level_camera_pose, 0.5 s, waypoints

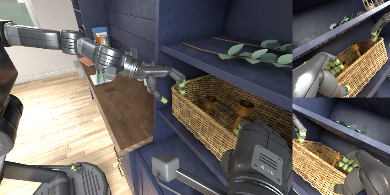R 179 255 188, 26 76 59, 57 -62 54, 46, tips 15 16 124, 21 77 125, 4 77 125, -12 78 121, -28 80 109. L 79 254 374, 54 83 -16, -84 54 -5, 46, tips 15 -17 124, 21 -78 125, 4 -77 125, -12 -77 122, -27 -80 109. Camera 584, -1 57 82, 100 2 0
R545564297526576559557438554046t500500500i500500500m500500500r500500500l500500500 L520563344554583484416554495046t500500500i500500500m500500500r500500500l500500500

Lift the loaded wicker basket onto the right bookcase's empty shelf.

R525563287525576559558439554047l500499500 L501562333555582485417555496046
